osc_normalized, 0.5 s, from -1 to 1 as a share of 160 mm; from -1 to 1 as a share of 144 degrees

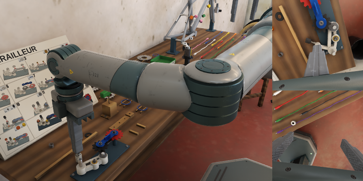R 326 -500 1009, 0 0 -100, -56 -83 0, 128. L 456 694 846, 0 0 -100, -98 22 0, 0. Base. Camera 3 1075 1323, 49 -74 -46, -83 -56 0

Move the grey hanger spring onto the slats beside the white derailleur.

[0.000, 0.000, 0.000, 0.000, 0.000, 0.000, -1.00, 0.001, -0.003, 0.000, 0.000, 0.000, -0.371, 1.00, 0.000, 0.000, 0.000]
